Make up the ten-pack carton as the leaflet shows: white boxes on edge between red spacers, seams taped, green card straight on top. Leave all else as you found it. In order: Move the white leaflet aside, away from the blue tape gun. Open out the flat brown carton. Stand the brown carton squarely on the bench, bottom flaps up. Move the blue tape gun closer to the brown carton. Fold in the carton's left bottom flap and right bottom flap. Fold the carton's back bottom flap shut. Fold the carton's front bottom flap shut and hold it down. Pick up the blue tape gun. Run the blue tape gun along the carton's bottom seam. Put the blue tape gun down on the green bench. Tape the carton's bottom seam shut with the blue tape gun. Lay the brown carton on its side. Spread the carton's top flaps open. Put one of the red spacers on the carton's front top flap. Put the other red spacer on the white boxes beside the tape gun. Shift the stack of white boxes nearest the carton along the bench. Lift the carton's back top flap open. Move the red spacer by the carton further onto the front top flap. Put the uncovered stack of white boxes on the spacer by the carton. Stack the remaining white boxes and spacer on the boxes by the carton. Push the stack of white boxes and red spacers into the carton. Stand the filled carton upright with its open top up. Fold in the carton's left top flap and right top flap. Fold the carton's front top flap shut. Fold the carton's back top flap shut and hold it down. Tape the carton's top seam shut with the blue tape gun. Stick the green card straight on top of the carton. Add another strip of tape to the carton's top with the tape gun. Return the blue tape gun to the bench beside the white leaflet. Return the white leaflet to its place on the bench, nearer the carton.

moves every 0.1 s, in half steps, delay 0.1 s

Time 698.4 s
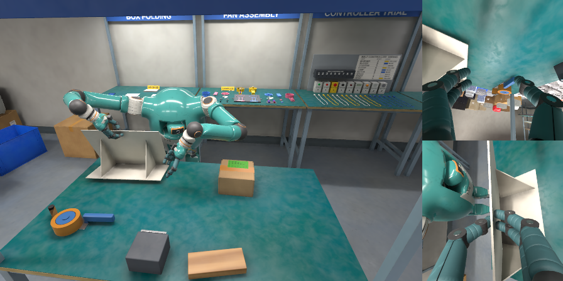C527 R376622517553576538493548412000t500495644i512509645m488510645e306586558 L444647468442581495522509403077t500548646i512453647m488454647e532623516

R499506484
R499508479
R497508480
R499508482
R499508484t500514492i500488495m500488495
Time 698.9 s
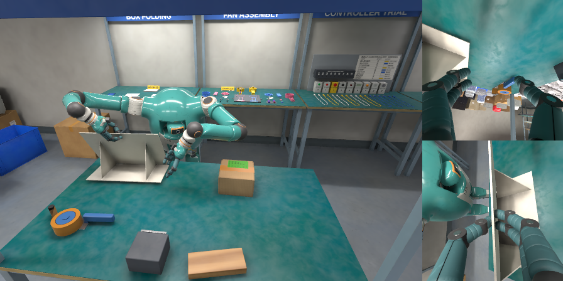C527 R375624512553576538493548413000t500495643i512509645m488510645e307586555 L444647468442581495522509403077t500548646i512453647m488454647e532623516

R499504490t500505498i500496499m500496499
R500502497t500499500i500501500m500501500
Rt500498500i500502500m500502500
Rt500497500i500503500m500503500
Rt500496500i500504500m500504500
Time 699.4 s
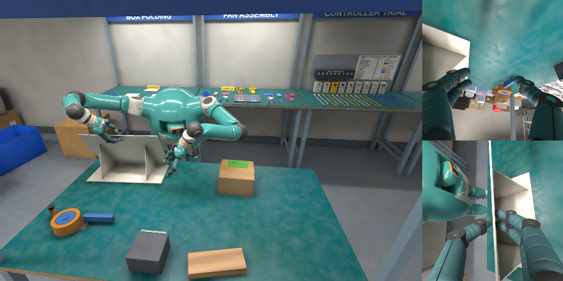C527 R375625510553576538493548413002t500493644i512512646m488512646e308587553 L444647468442581495522509403077t500548646i512453647m488454647e532623516

Rt500485501i500513500m500514500
Rt500481501i500519500m500521500
Rt500484501i500519499m500519500
Rt500490500m500508500
Rt500496500i500501500m500498500
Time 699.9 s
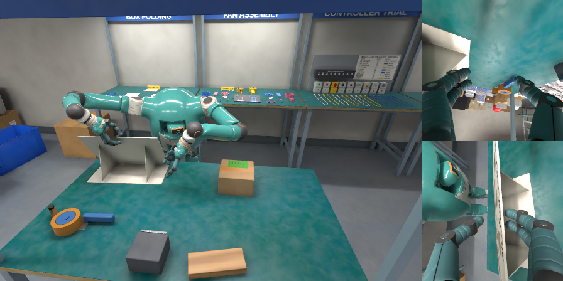C527 R375625510553576538493548413040t500474645i512531646m488532646e308587553 L444647468442581495522509403077t500548646i512453647m488454647e532623516

Ri500496501m500495501
Ri500494501
hold
hold
hold
hold
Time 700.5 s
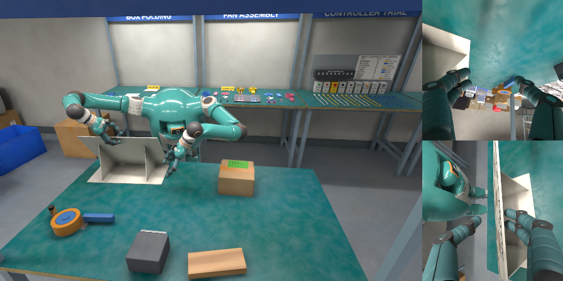C527 R375625510553576538493548413039t500472645i512528647m488528647e308587553 L444647468442581495522509403077t500548646i512453647m488454647e532623516

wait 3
R497494497
R480472486
R463448474
R456436470
R459440470
R476464481
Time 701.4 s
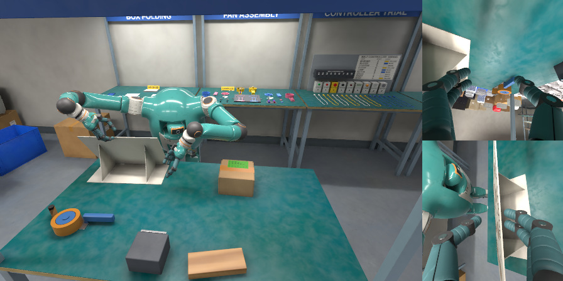C527 R368615506553576538493548413039t500472645i512528647m488528647e309585551 L444647468442581495522509403077t500548646i512453647m488454647e532623516

R492488494
hold
hold
Rt500495501i500504500m500504500 L500470500t500505500i500496500m500495500
Rt500487501i500513500m500512500 L500442500t500508500i500492500m500491500
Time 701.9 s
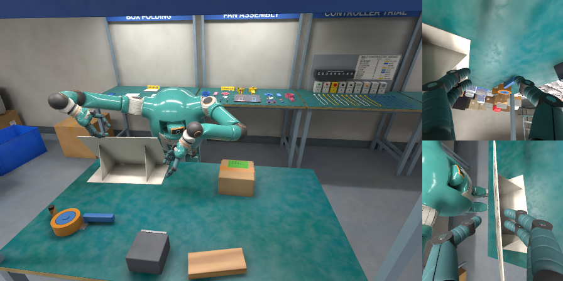C527 R365610503553576538493548413039t500472645i512528647m488528647e310585550 L444647468442581495522509403077t500548646i512453647m488454647e532623516

Rt500479500i500521500m500520500 L500430500m500492500
Rt500478500i500523500m500522500 L500438500
L500462500
L500488500
hold
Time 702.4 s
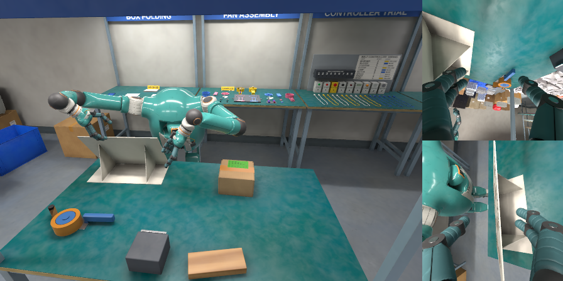C527 R365611503553576538493548413086t500448646i512551647m488551647e310584550 L444632468442581495522509403092t500555646i512446647m488446647e530615514

hold
hold
hold
hold
hold
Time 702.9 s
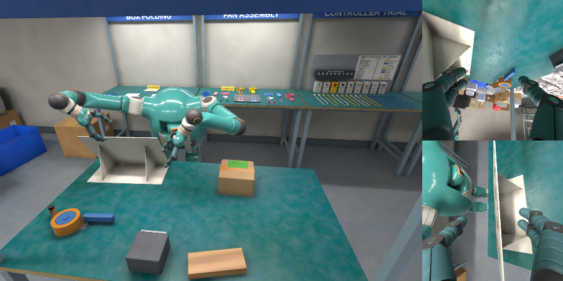C527 R365611503553576538493548413091t500445646i512554647m488553647e310585550 L444632468442581495522509403092t500555646i512446647m488446647e530615514

hold
hold
hold
hold
hold
